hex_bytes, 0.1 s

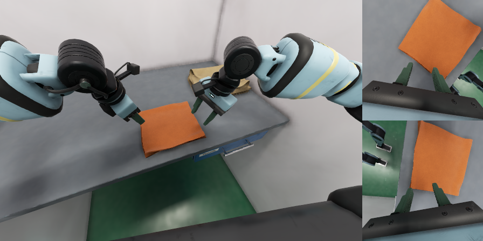R 69 304 295, -29 95 7, -66 -26 70, 50. L -154 296 290, 12 94 32, 67 16 -72, 50. Base. Head -8 48. Camera 1237, 0 74 67, 100 0 0

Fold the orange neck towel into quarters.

7FB80580581380E7368C182578181682F7E27358CA800800800800800
